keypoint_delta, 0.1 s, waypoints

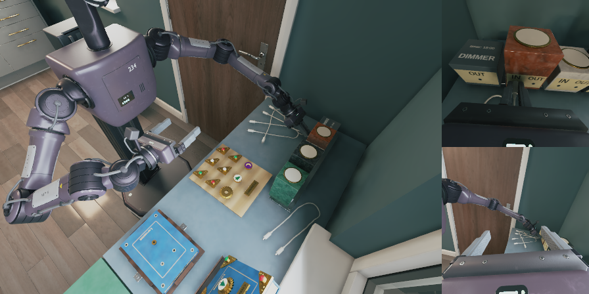R -116 473 427, 55 7 83, 81 -26 -52, 110. L 419 788 674, 64 56 -52, -63 0 -78, 12. Base. Camera 835, 0 80 60, 100 0 0

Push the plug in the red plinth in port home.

R501501499500499501500499501 L503499495510496507495496489 B500500499
